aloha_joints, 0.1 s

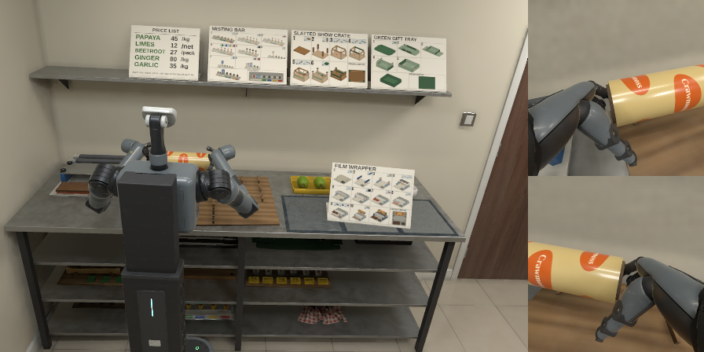R joints 34 29 -22 97 33 -63 51, 704 -117 162, 15 50 -85, 99 -11 11, 66, tips 17 -13 122, 28 95 126, 6 44 75, -13 40 67. L joints 31 28 -12 97 38 -68 41, 700 170 163, 13 -51 -85, -99 -11 -9, 73, tips 17 13 122, 29 -107 123, 6 -44 75, -13 -40 67. Torso joints 676. Base. Camera -1396 -371 1131, 90 -2 -43, 1 -100 6
[0.549, 0.483, -0.204, 1.687, 0.656, -1.181, 0.723, 0.76, 0.017, 0.013, 0.122, 0.029, -0.107, 0.123, 0.006, -0.044, 0.075, -0.013, -0.040, 0.067, 0.599, 0.507, -0.375, 1.690, 0.583, -1.099, 0.895, 0.69, 0.017, -0.013, 0.122, 0.028, 0.095, 0.126, 0.006, 0.044, 0.075, -0.013, 0.040, 0.067, 0.676, 0.000, 0.000, 0.000]

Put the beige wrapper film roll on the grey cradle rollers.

[0.593, 0.471, -0.220, 1.630, 0.648, -1.154, 0.710, 0.76, 0.017, 0.013, 0.122, 0.030, -0.112, 0.121, 0.006, -0.044, 0.075, -0.013, -0.040, 0.067, 0.637, 0.502, -0.377, 1.631, 0.594, -1.071, 0.868, 0.70, 0.017, -0.012, 0.122, 0.028, 0.098, 0.125, 0.006, 0.044, 0.075, -0.013, 0.041, 0.067, 0.676, 0.000, 0.000, 0.000]
